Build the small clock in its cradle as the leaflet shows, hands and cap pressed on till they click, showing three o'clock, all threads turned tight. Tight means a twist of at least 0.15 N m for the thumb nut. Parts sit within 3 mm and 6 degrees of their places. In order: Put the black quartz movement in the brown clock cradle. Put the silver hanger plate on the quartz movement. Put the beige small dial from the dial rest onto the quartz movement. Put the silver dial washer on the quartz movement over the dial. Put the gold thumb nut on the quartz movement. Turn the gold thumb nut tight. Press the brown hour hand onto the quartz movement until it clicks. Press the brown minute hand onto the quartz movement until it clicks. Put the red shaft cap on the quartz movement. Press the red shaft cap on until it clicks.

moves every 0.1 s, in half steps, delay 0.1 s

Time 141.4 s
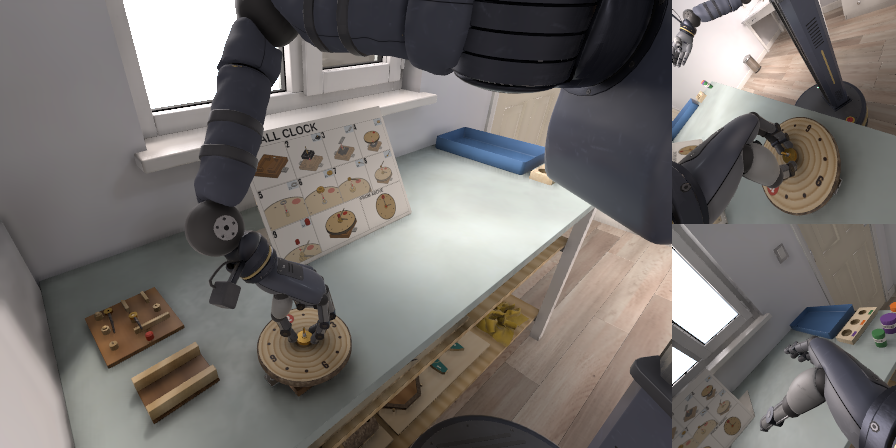C531 R639560450407530522524503597096t515488623i521606624m504606625r487607622l472604602e702569343 L489611348500600500400500490017t516471624i524438626m506439624r490460564l479461558e478502395

L499500498498560501500t500479493i498513495m500508496r500500497l501499497
L499500498498560501500t500481494m500506498
L497500497498560501500t500479493i498515495m500505498r500500497l500500498e545502539
L498502494500558500500t499476491i498518494m499505498r499500497l500500498
L496502495500548500500t497475490i498519493l500500498
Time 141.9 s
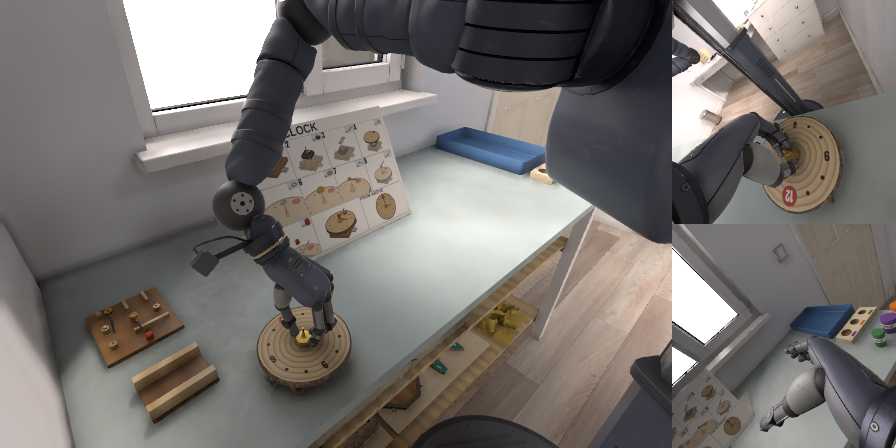C531 R639560451407530522524503597096t515488623i521606624m504606625r487607622l472604602e702569343 L489611349500600500413500549014t520469624i523436626m506444623r490460559l479460554e492503409

L496502495498536501500t495475490i499517494m500503498r500499498l500499498
L497502497498520501500t494476491i498520493
hold
L498502494t491477491m501504498r499499499l500499499
hold
L498502494500504500500
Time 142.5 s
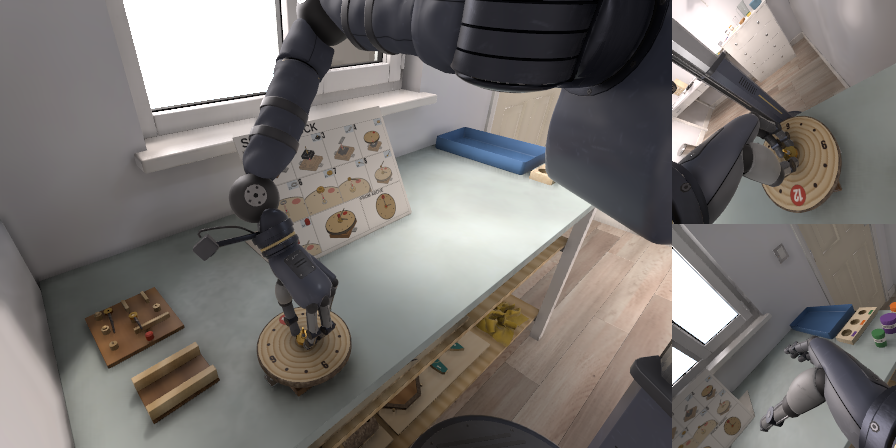C531 R639560450407530522524503597096t515488623i521606624m504606625r487607622l472604602e702569343 L489611349500600499423501563012t521468623i526437626m505444623r490459557l479459551e497503412

L498502494500526500500t490477491r500498499e514496510
L498502494501544502500
L496502495501534502500i496517494m500502499
Lt504479493i495523492m500502500
Lt511482493i496518494m500506497
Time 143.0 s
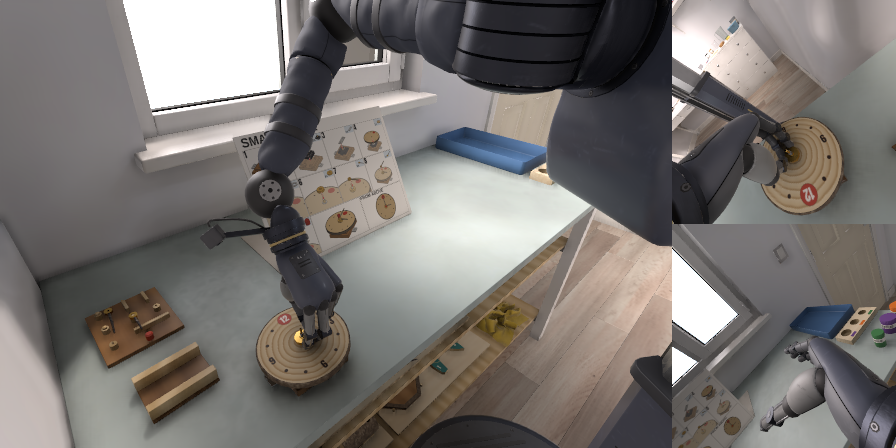C531 R640560450407530522524503597096t515488623i521606624m504606625r487607622l472604602e702570343 L490610348501600500439501579001t506459620i525439626m506447622r490457556l478459551e501503414

Lt511484494i495517494m500508496
Lt510485494i495516495m499510496
L488506502499504503500i496516494
L488506502501526502500
L488506502501544502500t510484494i496518493m499512495e524498512
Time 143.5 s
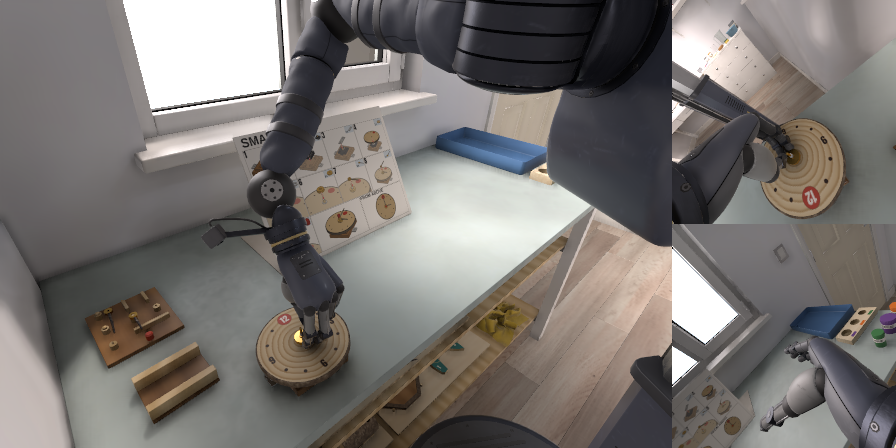C531 R639560450407530522524503597096t515488623i521606624m504606625r487607622l472604602e702570343 L490610347501600499446501584000t507455620i524442626m506445624r490457556l478459551e503503416

L489506504501532502500
L487506505501512502500
L487508505t510482492i497519493m500512494
hold
L487506505t510482492
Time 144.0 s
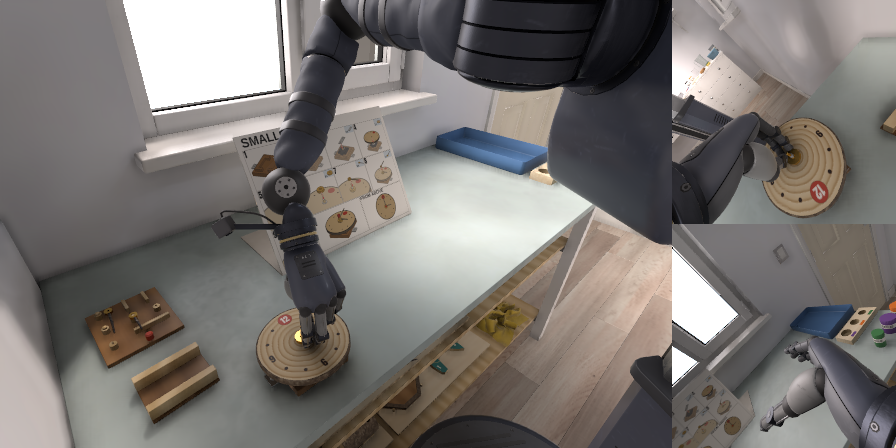C531 R640560450407530522524503597096t515488623i521606624m504606625r487607622l472604602e702569343 L490610348501600499458501591000t508455620i522442627m505446624r490457556l478459551e506502417

L489502504t509491497i500512495m500505497r500501502l500501501
L493500503t507509502i502495499m501493500r500501504l501502506
Lt506520504i502488499m501484501r500503507l501502505
L492502501t507523504i501487499m500485501r500502507l500501503
L492498501t508524504r500501505l500500502
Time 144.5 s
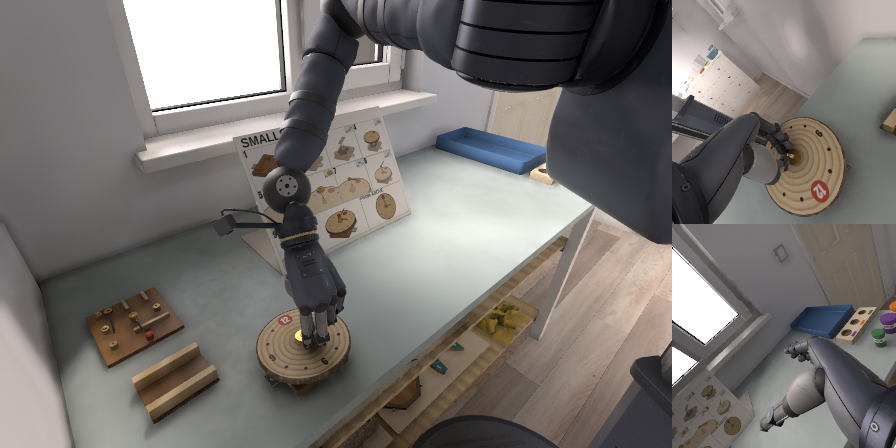C531 R639560450407530522524503597096t515488623i521606624m504606625r487607622l472604602e702569343 L490610348501600499459501591014t510464622i524435626m506435625r490460562l479461556e506501417

L494496502t506516501m500497500r500500502
L496496501t501503500i500499500r500500502l500500502
L498496501t498496500
Ll500500502
hold
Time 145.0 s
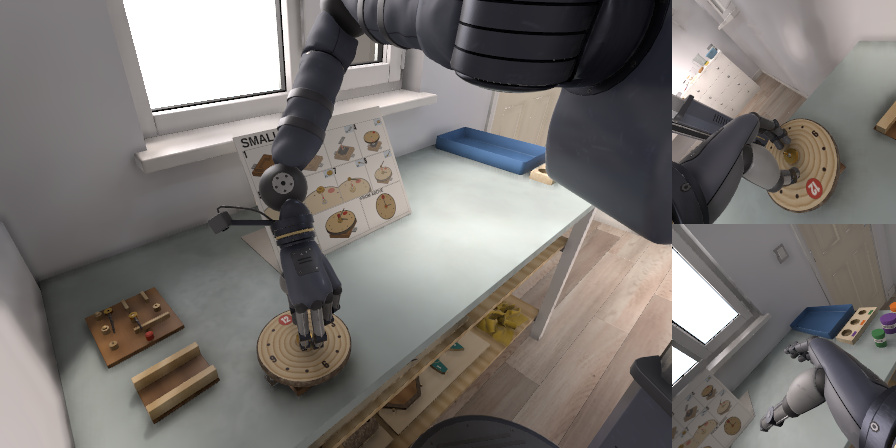C531 R639560450407530522524503597096t515488623i521606624m504606625r487607622l472604602e702569343 L489609348500600499458501591035t516480625i524429625m506429625r490460566l478461558e506501417

Ll501500501
hold
hold
L500484500
L500470500
L500466500
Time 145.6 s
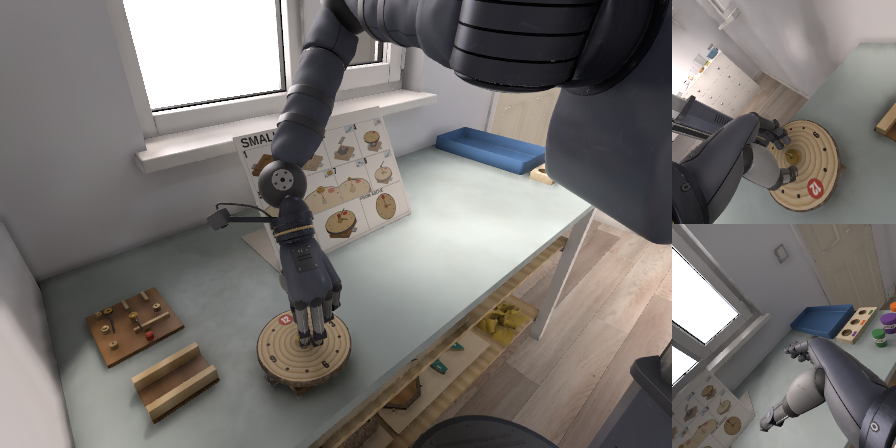C531 R639560450407530522524503597096t515488623i521606624m504606625r487607622l472604602e702569343 L489606348500600500458501591034t515478625i524429625m506429625r490460566l479461559e506500417

L500470500
L500482500e501484497
L500494500
hold
hold
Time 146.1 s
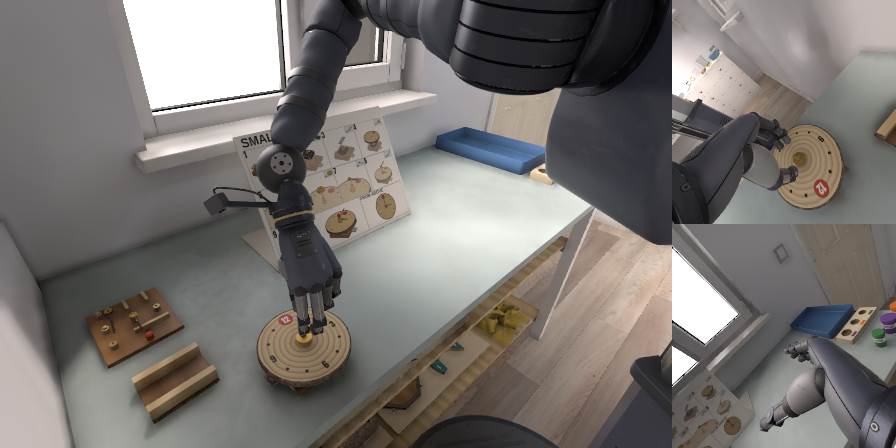C531 R639560450407530522524503597096t515488623i521606624m504606625r487607622l472604602e702569343 L489601348500600500458501591034t515478625i524429625m506429625r490460566l479461559e508494417

hold
Li499499501
Lt500508501i498490502m499509494
Lt500520501i496478501m499519479
Lt500529499i495473499m500525461
Lt500526497i494477496m500517463
Li495488497m501506477
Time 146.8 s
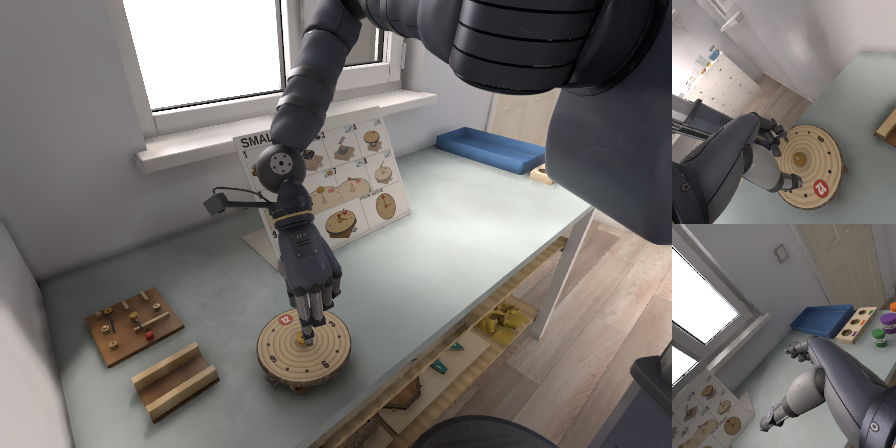C531 R639560450407530522524503597096t515488623i521606624m504606625r487607622l472604602e702569343 L489601348500600499458501591059t515502625i519402626m505454593r490460566l479461559e508494417

Lm501502491
Li499497499m500500495
Lm500499495
L498500501501502504500t501492501i500509501
L492498501501502508500t501489501i500511501
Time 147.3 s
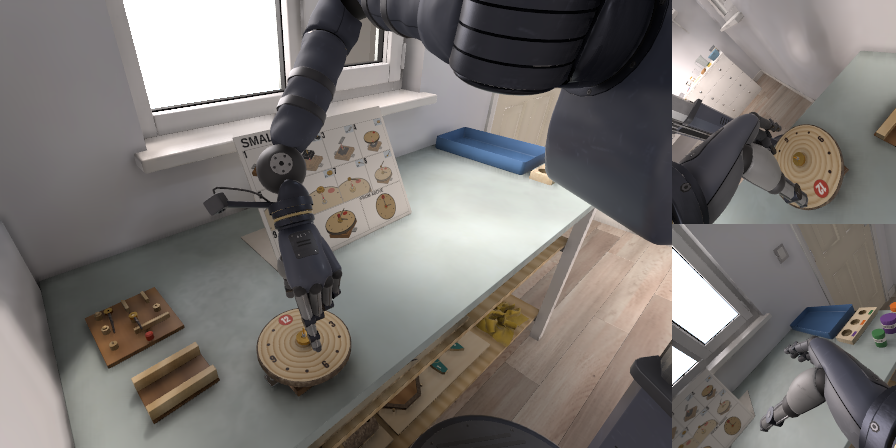C531 R639560450407530522524503597096t515488623i521606624m504606625r487607622l472604602e702569343 L488601348500600500458500591071t515512623i515395624m506456575r490460566l479461559e508494417

L484498502503504514500t500487501i500512501
L472498506504508522500t500489496i500513490
L460496509505512530500t500488490i500513486
L450496510505514537500t501487483i501511484
L446496510503514537500t500491486i501510491
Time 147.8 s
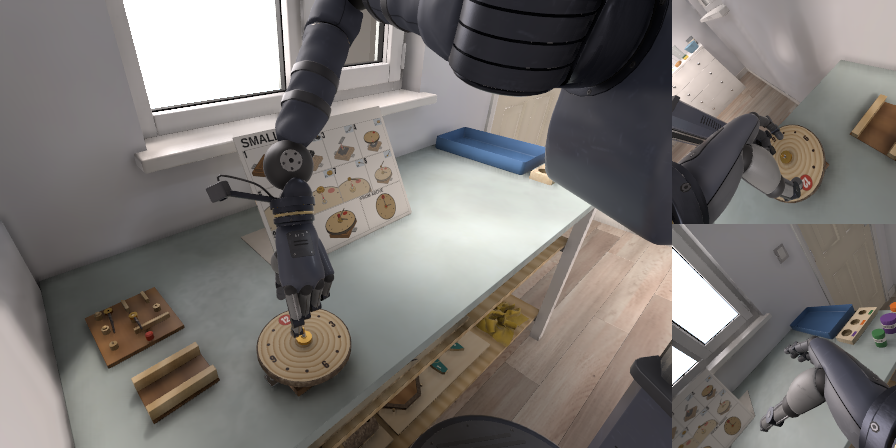C531 R639560450407530522524503597096t515488623i521606624m504606625r487607622l472604602e702569343 L482601350483599503465491593040t516493620i515418617m506456574r490460566l479461559e507490416

L440498512500514534500t500489492i501510497
L435502514499514530500t501490497i501506499e459488471
L429506516497516527500t501495499i501505500e473506485
L425508518495518521500i500504500e498530505
L424510518492518514500i500503500
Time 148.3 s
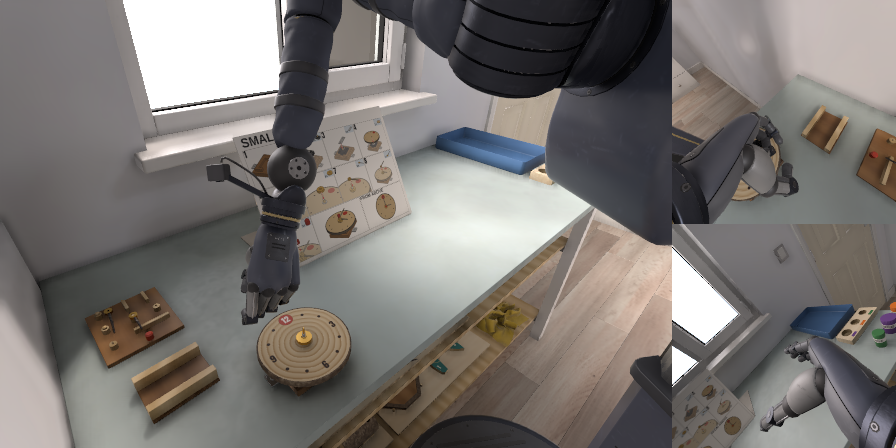C531 R639559450407530522524503597096t515488623i521606624m504606625r487607622l472604602e702569343 L464601353456589508482482597018t517477606i517430608m506456574r490460566l479461559e498486410

L423510516492516507500t500499500
L421512517489516500500t500496500
L421516517489516493500t500499500i501502499
L422518521489516487500t500495499i501506498m500500498r500499498l500500499e523586510
L423518516488516481500t500499500i500502500m500501500r500500499l500501500e495568493
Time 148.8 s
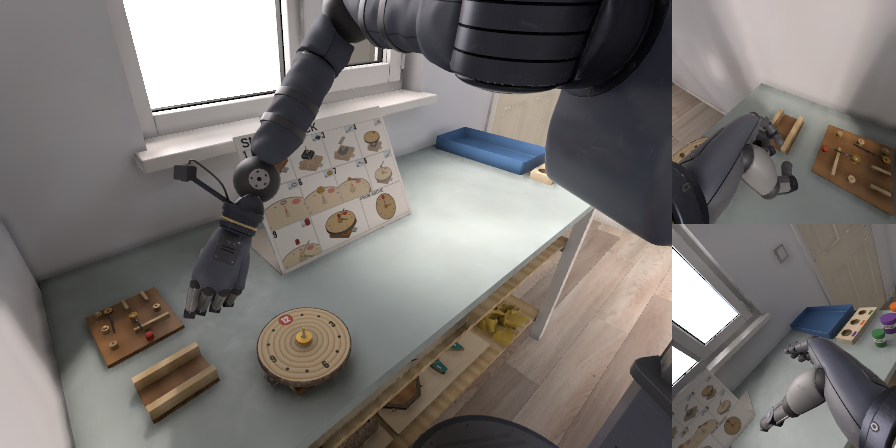C531 R639560450407530522524503597096t515488623i521606624m504606625r487607622l472604602e702569343 L440605359455589508500491600015t517475606i518434607m506456574r490460566l479461559e508510418

L426518513489516476500t500494498i500504498m500500499r500500498l500500499
L428518512490516474500t500500501i499497501m500500501r500500501l500500501
L431518515491516471500t500501501m500500501
L435518514491516469500
L438516513492514469500e441524452
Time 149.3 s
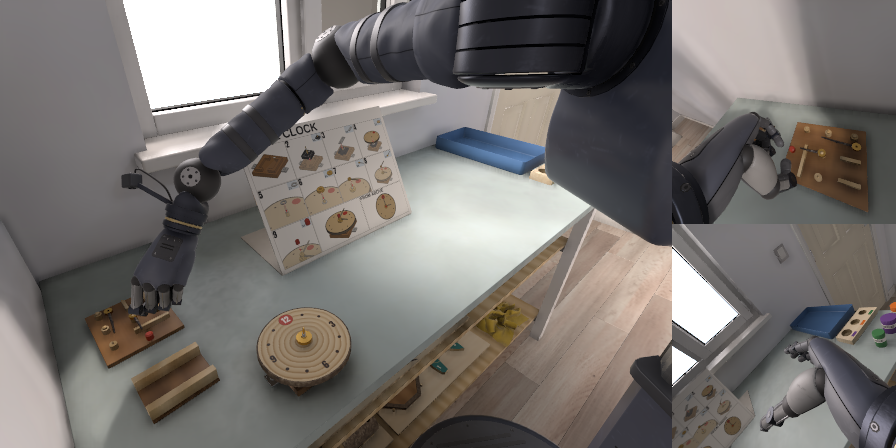C531 R639560450407530522524503597096t515488623i521606624m504606625r487607622l472604602e702569343 L423610363476597504513499599011t517472606i517435607m506457574r490460566l479461560e501521413

L447518512494512472500
L460522509496508478500e459534454
L476524505499506485500e478536465
L491520504e488524481
L499514503
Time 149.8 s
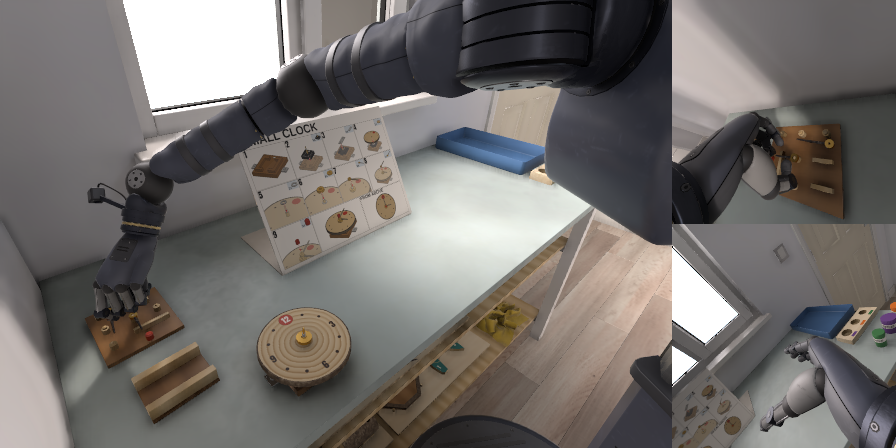C531 R639560450407530522524503597096t515488623i521606624m504606625r487607622l472604602e702569343 L411615365499600499522501597012t517473607i517434608m506457574r490460566l479461560e489530400

hold
hold
hold
hold
hold
L500508500
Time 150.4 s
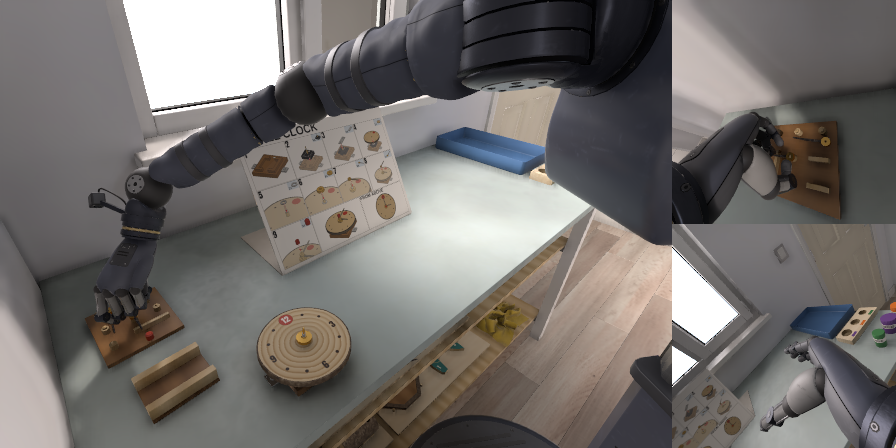C531 R639560450407530522524503597096t515488623i521606624m504606625r487607622l472604602e702569343 L411617365500600500523500597012t517473607i517434608m506457574r490460566l479461560e488531399

L502514499
L501516497
L499514498
L500508500
hold
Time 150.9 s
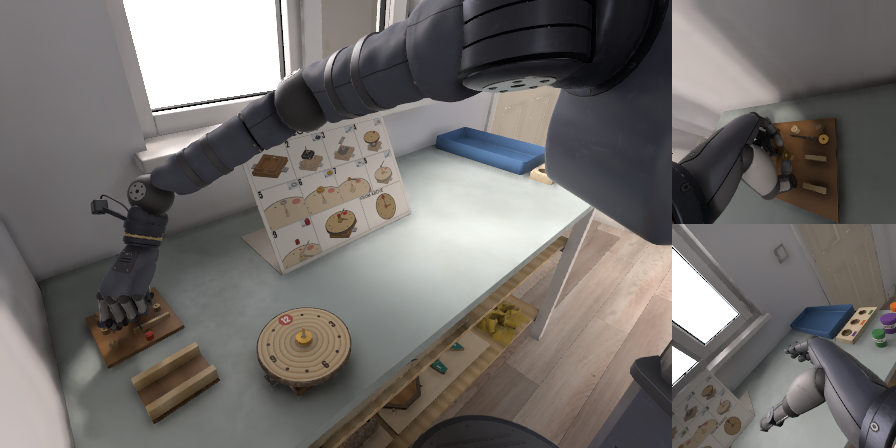C531 R639560450407530522524503597096t515488623i521606624m504606625r487607622l472604602e702569343 L411620365499600500523500597012t517473607i517434608m506457574r490460566l479461560e488534398

L500500500
Lt501496500i501504500
Lt501495500i501505500
Li500505500
Li500505500
Lt500499500i501505500
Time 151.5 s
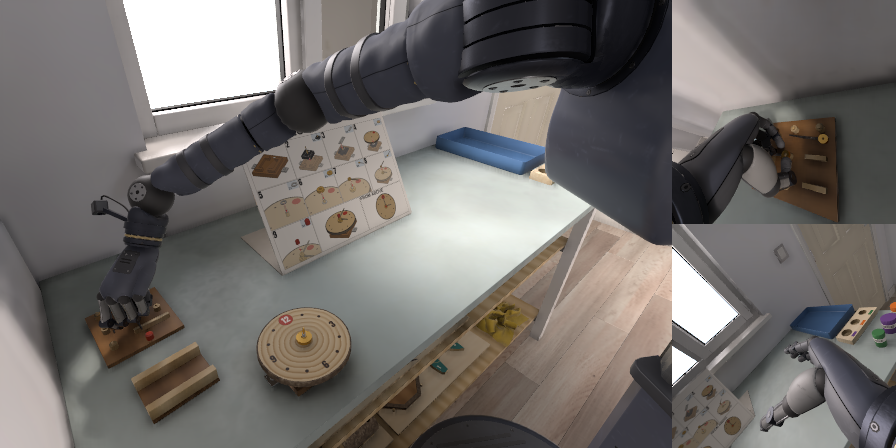C531 R639560450407530522524503597096t515488623i521606624m504606625r487607622l472604602e702569343 L411621365499600500523500597006t518468607i518438608m506457574r490460566l479461560e488534398

Lt500498500i501505500
Lt500497500i501505500
Lt499496500i500505500
Lt500499498i500502498r500500499l500500499
Lt500497497i501504497m500500497r500500497l501500497
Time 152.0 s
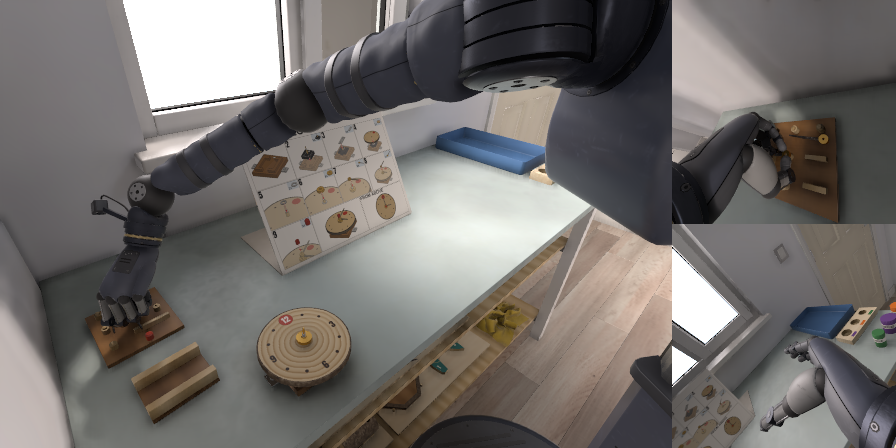C531 R639560450407530522524503597096t515488623i521606624m504606625r487607622l472604602e702569343 L411620365499600500523500597001t518467608i519443609m506457574r490460566l479461560e488534398

hold
Lt500495498i501505498m500500497r500500497l501499497
Lm500500497r500500497l500500497
hold
Lm500500497r500500497l500500498
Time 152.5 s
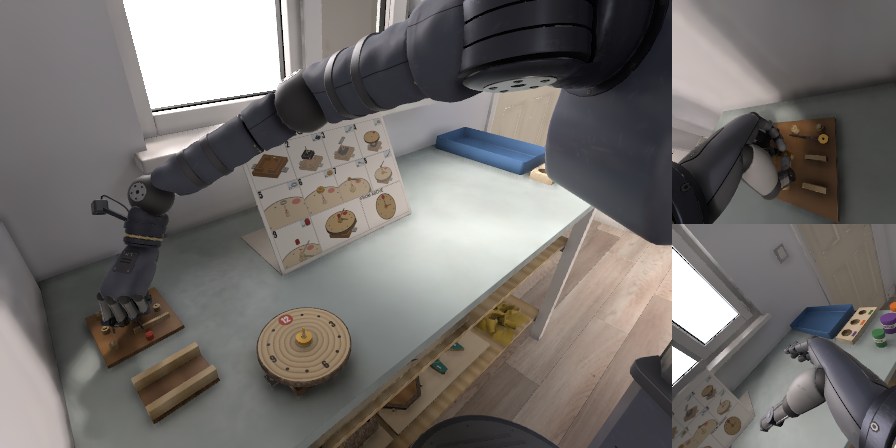C531 R639560450407530522524503597096t515488623i521606624m504606625r487607622l472604602e702569343 L411621365499600500523500597001t518467607i519443609m506457570r490460562l479460556e488534398

L500500500
L500490500m500500497r500499498l500499498
L500480500
L500466500
L502452499m500499499r499499499l500499499e501462519
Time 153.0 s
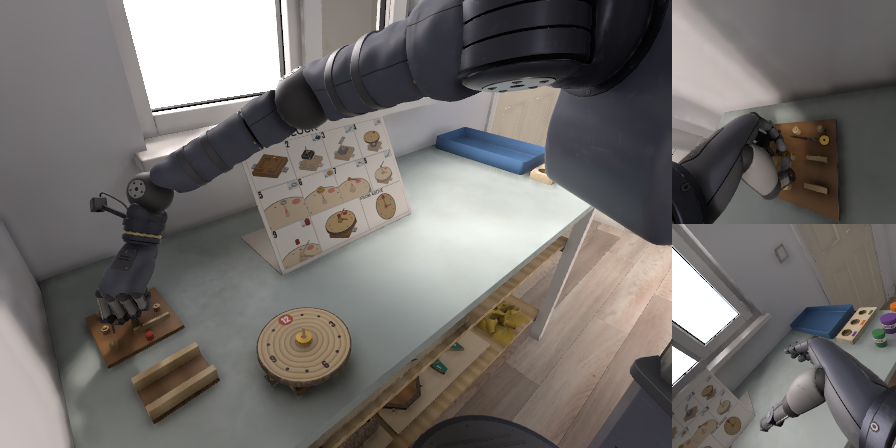C531 R639560450407530522524503597096t515488623i521606624m504606625r487607622l472604602e702569343 L411618365499600500523500597001t518467607i519444609m506457566r490459559l479460553e489533399

L506438500499498498500e502450523
L514430497499492498500e510448526
L534448494500482500500e514462527
L554472490500472500500e523476526
L570490486498462501500e524488523
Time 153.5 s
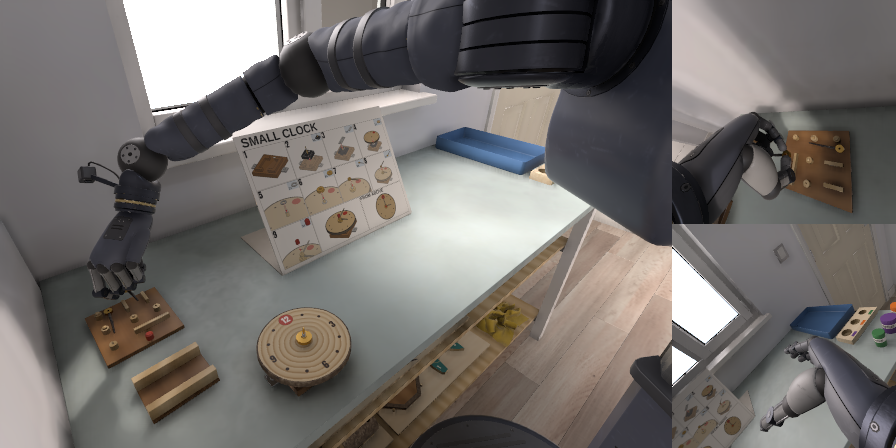C531 R639560450407530522524503597096t515488623i521606624m504606625r487607622l472604602e702569343 L415603364500600500516500599002t518467607i519444609m506456565r490458558l478459552e491521405

L577500484498456501500e525492521
L581504482500454500500e522492517
L583502481499454498500e521492516
L584502483499456498500e516488513
L584504483500456500500
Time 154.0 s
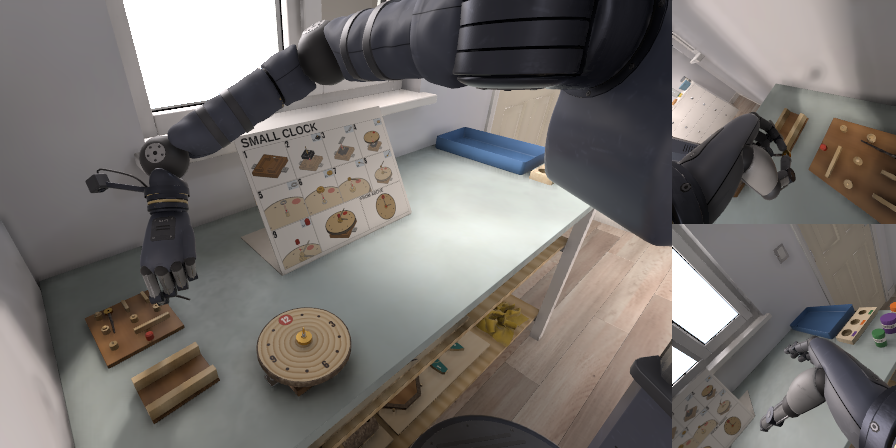C531 R639560450407530522524503597096t515488623i521606624m504606625r487607622l472604602e702570343 L436602359499600499476500597002t518467607i519444609m506456565r490458558l478459552e498518411

L584504483500454500500
L581502482499454498500
L581502482501454497500e507484506
L584502483501456497500e501478504
L584502483499456498500
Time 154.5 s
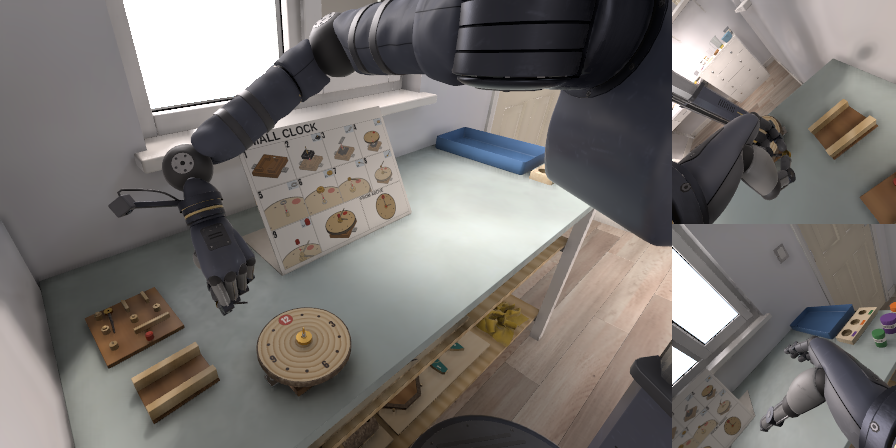C531 R639560450407530522524503597096t515488623i521606624m504606625r487607622l472604602e702570343 L459603355500600499438500578002t518467607i519444609m506456565r490458558l478459552e501515414

L581502482500454500500
L581502482500454500500
L579502483500456500500e490484495
L569504485499464498500e484486491
L553504488501472497500e486494492
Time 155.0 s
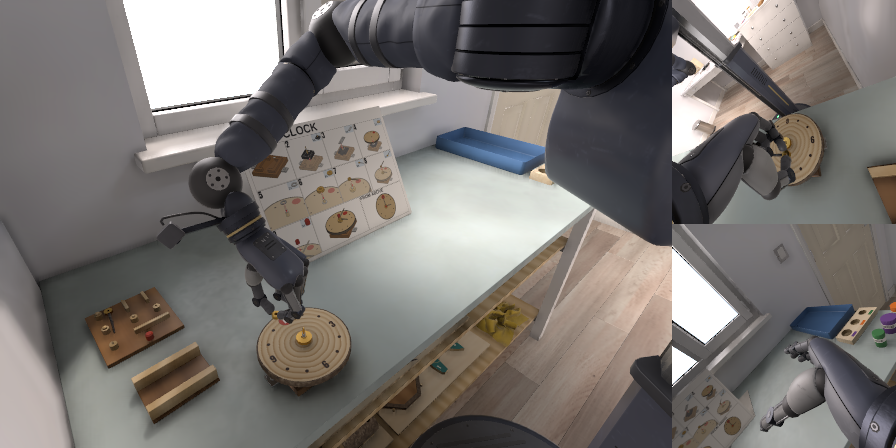C531 R639560450407530522524503597096t515488623i521606624m504606625r487607622l472604602e702569343 L481604350499600499411500545002t518467607i519444609m506456565r490458558l478459552e501511414

L534508494502482499500e491506493
L516514496500490500500e491508493
L504512499
Li501506496r500499499
L500500500
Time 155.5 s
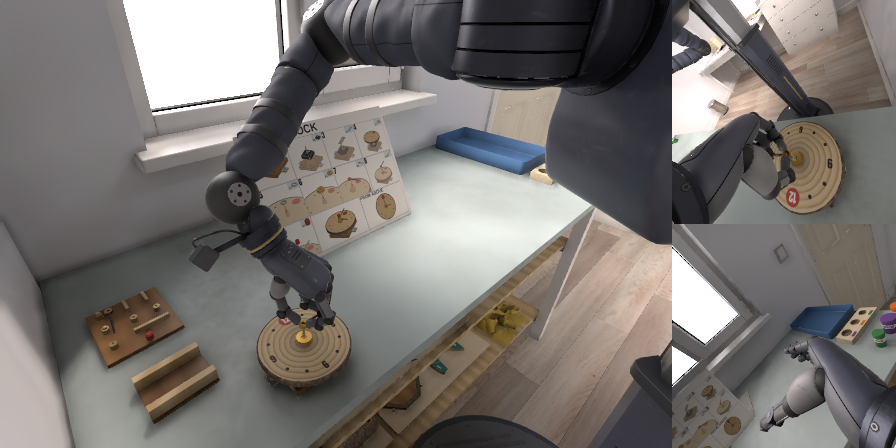C531 R639560450407530522524503597096t515488623i521606624m504606625r487607622l472604602e702569343 L489606348500600499405500531002t518467607i519444609m506456565r490458558l478459552e498511413

hold
hold
hold
L500500500500504500500
L500502500500508500500
